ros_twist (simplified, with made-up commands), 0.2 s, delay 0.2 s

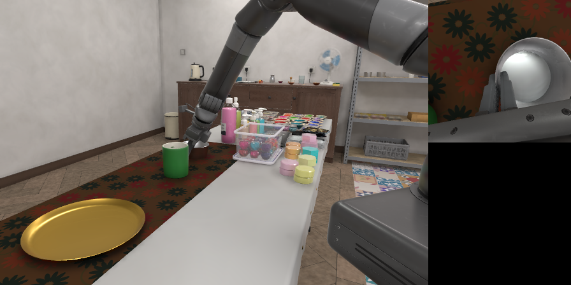R 764 282 728, 42 25 -87, 73 -66 16, 6. Camera -191 545 1025, 90 -34 -26, -35 -93 1

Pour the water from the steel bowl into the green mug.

twist: {linear: {x: -0.024, y: 0.017, z: 0.108}, angular: {x: 0.00, y: 0.00, z: 0.00}}
gripper: {position: 0.000}
